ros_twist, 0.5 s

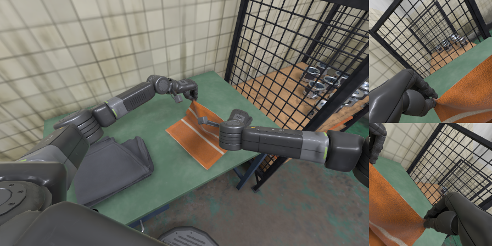R 538 -14 972, 37 -6 -93, 92 -14 37, 0, tips 16 43 125, 21 54 126, 5 48 125, -13 47 122, -28 49 109. L 652 193 969, 31 -21 -93, -76 53 -38, 0, tips 13 -41 124, 22 -52 126, 3 -48 126, -12 -47 122, -27 -48 109. Base. Head 20 49. Camera 67 28 1480, 62 23 -75, 34 -94 0

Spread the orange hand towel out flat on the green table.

right_twist: {linear: {x: -0.068, y: 0.035, z: -0.064}, angular: {x: -0.01, y: -0.07, z: 0.00}}
right_gripper: {position: 0.000}
right_thumb: {thumb_x: 0.000, thumb_y: 0.000, thumb_z: 0.000}
right_index: {index_x: 0.000, index_y: 0.000, index_z: 0.000}
right_middle: {middle_x: 0.000, middle_y: 0.000, middle_z: 0.000}
right_ring: {ring_x: 0.000, ring_y: 0.000, ring_z: 0.000}
right_little: {little_x: 0.000, little_y: 0.000, little_z: 0.000}
left_twist: {linear: {x: -0.065, y: 0.034, z: -0.061}, angular: {x: -0.04, y: -0.05, z: 0.00}}
left_gripper: {position: 0.000}
left_thumb: {thumb_x: 0.000, thumb_y: 0.000, thumb_z: 0.000}
left_index: {index_x: 0.000, index_y: 0.000, index_z: 0.000}
left_middle: {middle_x: 0.000, middle_y: 0.000, middle_z: 0.000}
left_ring: {ring_x: 0.000, ring_y: 0.000, ring_z: 0.000}
left_little: {little_x: 0.000, little_y: 0.000, little_z: 0.000}
cmd_vel: {linear: {x: 0.000, y: 0.000}, angular: {z: 0.000}}
head: {pan: 0.00, tilt: 0.00}
